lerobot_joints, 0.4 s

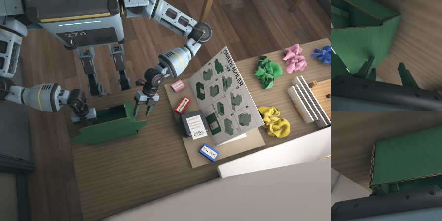R joints 90 28 -95 106 38 -76 82, 506 -83 23, 46 2 -89, -7 100 -1, 9. L joints 82 61 -82 123 44 -46 86, 490 192 90, 53 -40 -75, -7 86 -50, 62. Torso joints 436. Base. Camera 862 177 1095, -34 13 -93, 20 98 7
{"right_j1.pos": 90.1, "right_j2.pos": 28.1, "right_j3.pos": -95.0, "right_j4.pos": 106.1, "right_j5.pos": 37.8, "right_j6.pos": -76.3, "right_j7.pos": 82.3, "right_grip.pos": 8, "left_j1.pos": 82.0, "left_j2.pos": 61.5, "left_j3.pos": -81.6, "left_j4.pos": 123.4, "left_j5.pos": 43.6, "left_j6.pos": -46.1, "left_j7.pos": 85.9, "left_grip.pos": 56, "t1.pos": 436.1, "forward.pos": 0.0, "left.pos": 0.0, "turn_left.pos": 0.0}

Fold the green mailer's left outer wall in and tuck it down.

{"right_j1.pos": 89.2, "right_j2.pos": 28.2, "right_j3.pos": -96.0, "right_j4.pos": 106.1, "right_j5.pos": 34.5, "right_j6.pos": -75.5, "right_j7.pos": 83.6, "right_grip.pos": 7, "left_j1.pos": 81.3, "left_j2.pos": 55.2, "left_j3.pos": -80.6, "left_j4.pos": 123.0, "left_j5.pos": 40.1, "left_j6.pos": -50.8, "left_j7.pos": 89.4, "left_grip.pos": 40, "t1.pos": 435.6, "forward.pos": 0.0, "left.pos": 0.2, "turn_left.pos": 0.0}
